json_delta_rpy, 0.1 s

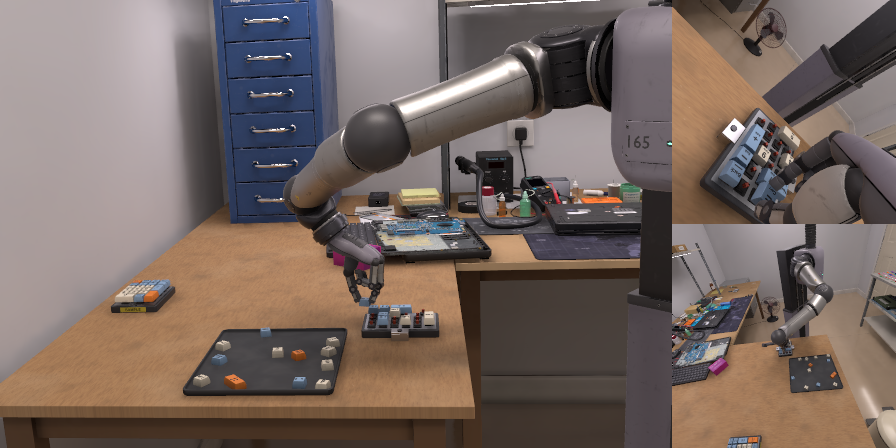R 167 -478 59, 1 0 -100, -53 85 0, 6, tips 13 25 105, 13 49 106, 5 37 59, -8 34 52. Base. Camera 1040 461 464, -64 -74 -21, -75 66 -5

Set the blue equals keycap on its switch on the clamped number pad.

{"arm": {"position": {"x": -0.9, "y": 0.2, "z": -0.4}, "rotation": {"roll": 0.0, "pitch": -0.1, "yaw": 0.4}, "grip": 0.00}}
